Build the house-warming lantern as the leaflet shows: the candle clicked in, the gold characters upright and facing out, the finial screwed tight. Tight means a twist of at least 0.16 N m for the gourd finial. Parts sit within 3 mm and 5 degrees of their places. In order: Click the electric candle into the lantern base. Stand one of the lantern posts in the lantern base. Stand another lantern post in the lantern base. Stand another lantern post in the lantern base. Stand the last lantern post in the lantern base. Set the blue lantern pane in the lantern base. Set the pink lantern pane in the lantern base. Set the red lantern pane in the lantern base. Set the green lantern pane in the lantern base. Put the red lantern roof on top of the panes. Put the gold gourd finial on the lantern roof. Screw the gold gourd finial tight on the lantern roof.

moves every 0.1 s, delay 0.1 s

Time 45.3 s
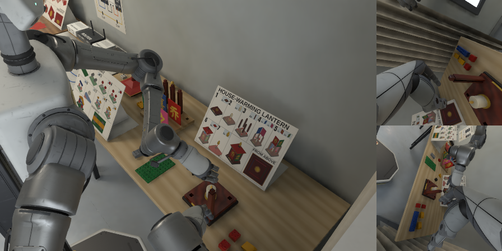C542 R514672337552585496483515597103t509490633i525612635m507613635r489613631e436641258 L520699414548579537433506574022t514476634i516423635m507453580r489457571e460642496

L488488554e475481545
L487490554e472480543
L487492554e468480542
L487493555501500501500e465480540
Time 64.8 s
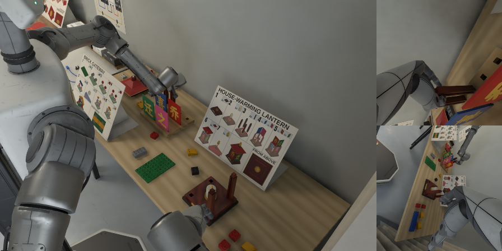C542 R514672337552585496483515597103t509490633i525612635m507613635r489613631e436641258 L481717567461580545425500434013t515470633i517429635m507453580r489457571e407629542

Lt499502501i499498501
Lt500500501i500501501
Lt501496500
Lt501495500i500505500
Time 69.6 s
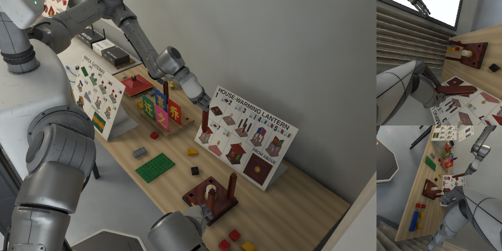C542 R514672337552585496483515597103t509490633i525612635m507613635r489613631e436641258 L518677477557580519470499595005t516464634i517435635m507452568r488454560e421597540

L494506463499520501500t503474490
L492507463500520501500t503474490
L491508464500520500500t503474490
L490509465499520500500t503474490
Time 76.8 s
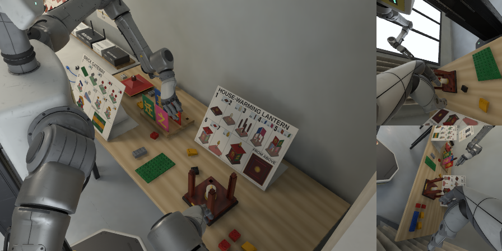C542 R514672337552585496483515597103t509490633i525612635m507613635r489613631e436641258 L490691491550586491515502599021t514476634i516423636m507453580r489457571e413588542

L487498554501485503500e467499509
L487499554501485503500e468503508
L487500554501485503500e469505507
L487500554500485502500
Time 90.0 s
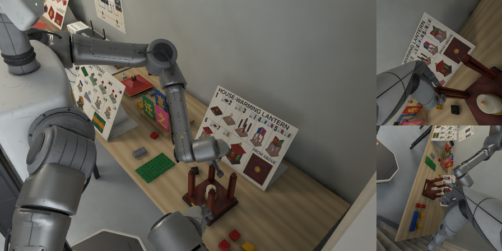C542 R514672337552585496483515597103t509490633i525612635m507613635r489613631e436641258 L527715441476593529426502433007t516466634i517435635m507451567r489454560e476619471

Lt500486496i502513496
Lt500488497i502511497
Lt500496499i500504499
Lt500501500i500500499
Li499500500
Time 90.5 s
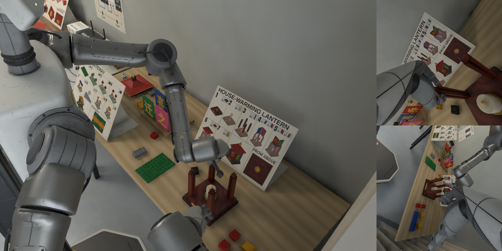C542 R514672337552585496483515597103t509490633i525612635m507613635r489613631e436641258 L527715441476593529426502433008t516467634i517434636m507451567r489454560e476620471

Lt500501500i500499500
Lt500501500
Lt500503500i500498500
Lt499506500i499493499m500502503r500501503
Lm500501503r500502506
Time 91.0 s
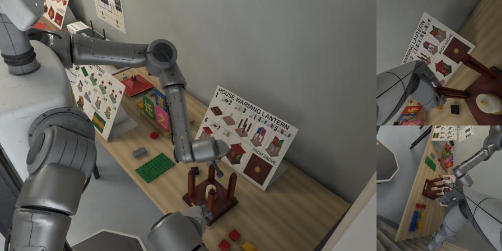C542 R514672337552585496483515597103t509490633i525612635m507613635r489613631e436641258 L527715441476593529426502433010t515469634i517433636m507451567r489454560e476620471

Lt500503501i500495500m500501508r500503507
L499497501m500500505r500502507
L499489500t499502500i500496500m500503505r500501505
L498482501i500497500m500501504e502484501
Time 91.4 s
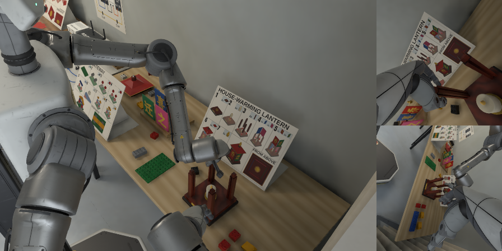C542 R514672337552585496483515597103t509490633i525612635m507613635r489613631e436641258 L527715441476593529426502433018t515473634i517426636m507453575r489457569e476619472

L494480508m500500505r500500502e501483508
L490481518501500501500t501497500i500502500e498483517
L484488531501500502500t501495500i500505500e494485527
L479493540502500502500
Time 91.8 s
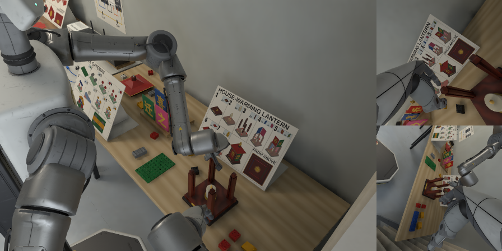C542 R514672337552585496483515597103t509490633i525612635m507613635r489613631e436641258 L525708444476593530425502433020t514475634i516423635m507453579r489457571e476613476

L476497546502500502500i500502500
L475498548502500503500t501490498i501510498m500500498r500499498
L474499549502500503500t499500500i500501500m499500501r500499500e485489535
L474499549503500502500t500493498i501508498m500500499r500500499e485488531
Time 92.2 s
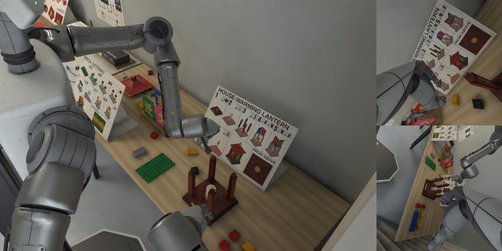C542 R514672337552585496483515597103t509490633i525612635m507613635r489613631e436641258 L516706463474591532425502434012t515469634i517429635m507453579r489457571e471608492

L474499548503500502500t499505501i499496501m500500502r500500501e483489531
L475499549502499503500m500500501e480492533
L474500549502499503500r500500501e478493533
L475499549502500502500e478489529
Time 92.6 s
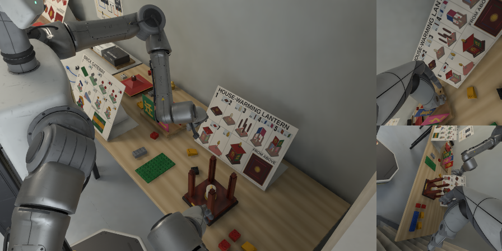C542 R514672337552585496483515597103t509490633i525612635m507613635r489613631e436641258 L505706483471589535425501434010t515468634i517430635m507453580r489456571e463603506

L474500549502500502500
L474500548503500503500
L474500548e469501531
L475501548502500502500e463505535
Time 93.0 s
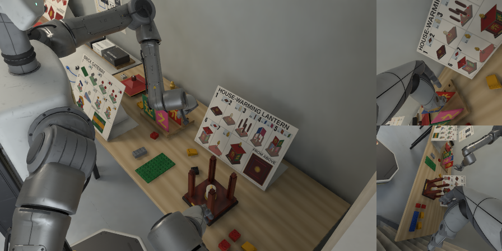C542 R514672337552585496483515597103t509490633i525612635m507613635r489613631e436641258 L495706504468587538425501434013t515470634i516429635m507453580r489456571e453599519

L474502550502500502500e457512536
L474502549503500502500e459510531
L474502549503500502500e459510527
L475502548502500502500e460506523
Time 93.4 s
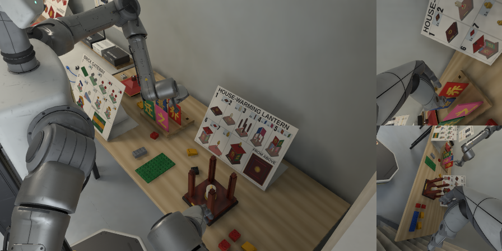C542 R514672338552585496483515597103t509490633i525612635m507613635r489613631e436641258 L483707527465584541425501434013t515470634i516429635m507453580r489456571e431603535

L475502548502500502500e458506520
L475503547502500502500e462506517
L476504544502500501500
L479504539502500501500
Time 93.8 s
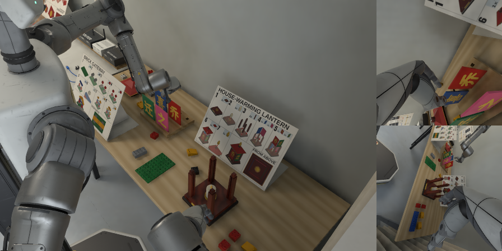C542 R514672337552585496483515597103t509490633i525612635m507613635r489613631e436641258 L473708547462582543425500434013t515470634i516429635m507453581r489456571e415605543

L483504532502500501500
L486504525502500501500
L489505519e485509504
L492505513e488510503
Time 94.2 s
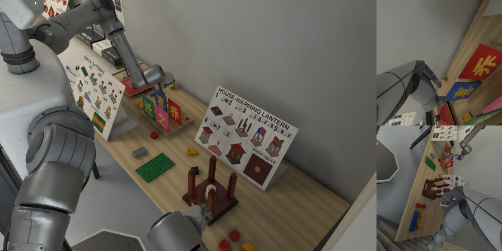C542 R514672337552585496483515597103t509490633i525612635m507613635r489613631e436641258 L466710560460580545425500434013t515470634i516429635m507453581r489456571e408606545

L495503507e492507502
hold
L499500499
hold
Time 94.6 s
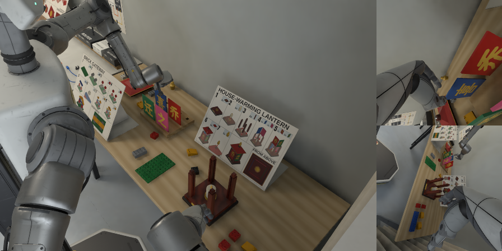C542 R513672338552585496483515597103t509490633i525612635m507613635r489613631e436641258 L465711563460580545425500434013t515470634i516429635m507453581r489456571e406608546

hold
hold
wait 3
L500500499
hold
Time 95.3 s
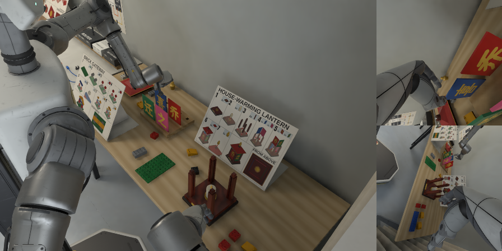C542 R514672337552585496483515597103t509490633i525612635m507613635r489613631e436641258 L465712562461580545425500434013t515470634i516429635m507453581r489456571e406608546

hold
hold
L499510500
L499521500500500501500
L499522500
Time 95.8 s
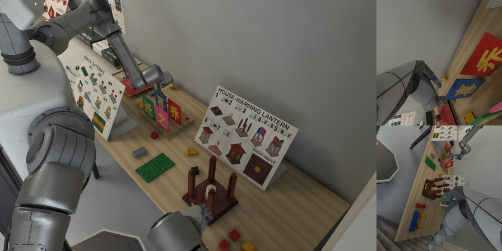C542 R513672337552585496483515597103t509490633i525612635m507613635r489613631e436641258 L465715562460580545425500434013t515470634i516429635m507453581r489456571e407612545

L499516500t500498500i500502500
L499512500t501495500i500505500
L499510500e507508497
L499506500t500496499i500504499
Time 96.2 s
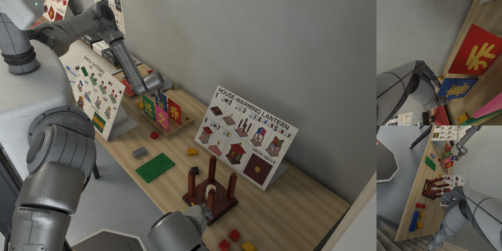C542 R514672338552585496483515597103t509490633i525612635m507613635r489613631e436641258 L465721562460580545425499434011t515469634i517430636m507453580r489456571e408616544

Lt501487496i502513496m500500497r500500498
Lt500499500i500501500m500499500r500501500
Lt500495499i501505499m500500499r500500499
Lt501486495i503514494m500500498r500500498
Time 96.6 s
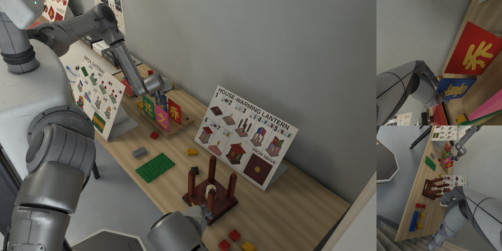C542 R514672337552585496483515597103t509490633i525612635m507613635r489613631e436641258 L465723562460580545425499434000t517461633i517439634m507453579r489457571e409616544

Lt503470486i506530484m500500496r500500497
Lt504468483i506531482r500500497
Lt503469484m500500497r500500497
Lt503469484m500500497r500500497
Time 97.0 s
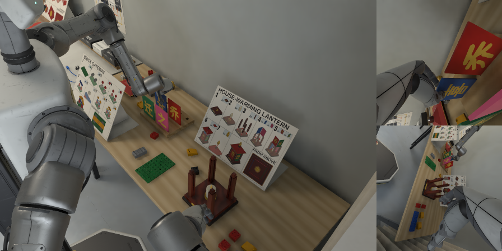C542 R514672337552585496483515597103t509490633i525612635m507613635r489613631e436641258 L465723562460580545425499434000t518457632i518443633m507453575r489457567e409616544

Lt503469484m500500497r500500497
Lt503469483m500500497r500499497
Lt503469483m500500497r500499497
L499498500t503469483m500500497r500499497
L499489500t503469483i506530482m500500497r500499498
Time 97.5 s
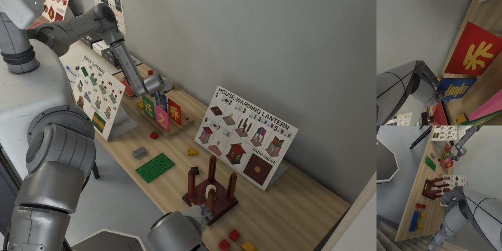C542 R514672337552585496483515597103t509490633i525612635m507613635r489613631e436641258 L465723562460580545425499434000t518456632i518443633m507452571r489456563e409616544

L499479499t503470483m500499497r500499498
L499469499t503470484r500499499
L499462500t503470484r500498499e491473504
L499454500t503470484e490467504
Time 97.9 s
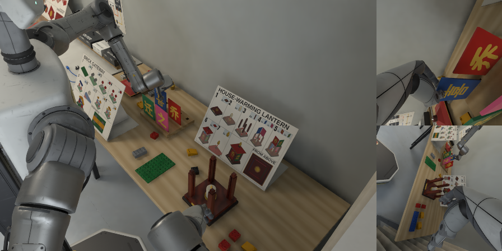C542 R514672338552585496483515597103t509490633i525612635m507613635r489613631e436641258 L465716562460580545425500434000t518456632i518443633m507452568r489455561e407611545

L499449500t503470484e487465503
L500447499501501500500t503470484e485466502
L503449496500502500500t503470484e487469500
L515458487500507500500t503470484e498474498
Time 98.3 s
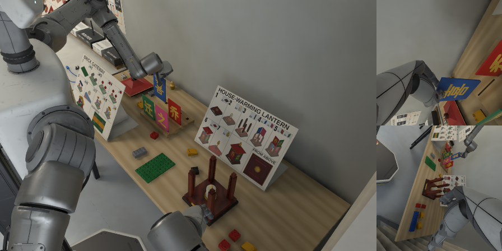C542 R514672337552585496483515597103t509490633i525612635m507613635r489613631e436641258 L465693562461580546424500435000t518456632i518443633m507451568r489453560e399594546

L528468477500513500500t503470484
L537478469500516500500t503470484
L540485465500517499500t503470484
L540488463499518499500t503470484e526496492
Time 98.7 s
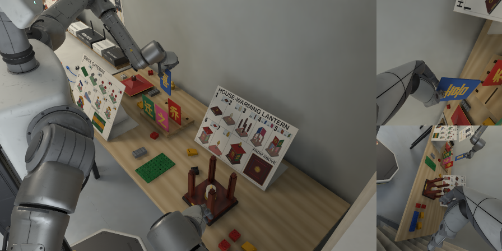C542 R514672337552585496483515597103t509490633i525612635m507613635r489613631e436641258 L478680552471580552413501450000t518456632i518443633m507451568r489453560e405589545

L539490461499518499500t503470484e526496492
L537491460499517499500t503470484e526498492
L535492458499517499500t503470484e525500492
L533493456499518498500t503470484e524500491
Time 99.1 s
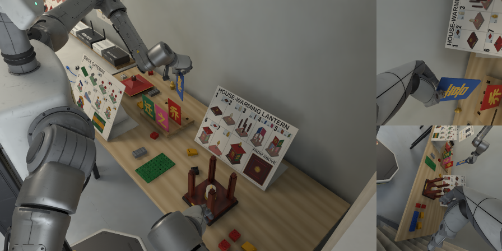C542 R514672337552585496483515597103t509490633i525612635m507613635r489613631e436641258 L494677538483581557404501471000t518456632i518443633m507451568r489453560e413588542

L531494455499518498500t503470484e524500490
L528495453498518499500t503470484e524500489
L525495451498518499500t503470484e523501489
L521496449499518499500t503470484e523502489
